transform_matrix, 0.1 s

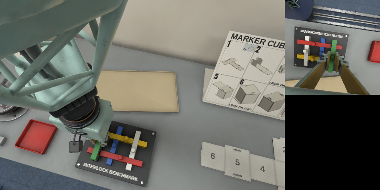R 649 395 81, 0 0 -100, 34 94 0, 17. Base. Camera 469 284 688, 49 -8 -87, -10 -99 3
matrix: -0.940 0.342 -0.001 0.649 0.342 0.940 0.003 0.395 0.002 0.003 -1.000 0.081; gripper: 0.017
base: 0.000 0.000 0.000

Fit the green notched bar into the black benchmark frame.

matrix: -0.940 0.342 -0.001 0.649 0.342 0.940 0.003 0.395 0.002 0.003 -1.000 0.074; gripper: 0.000
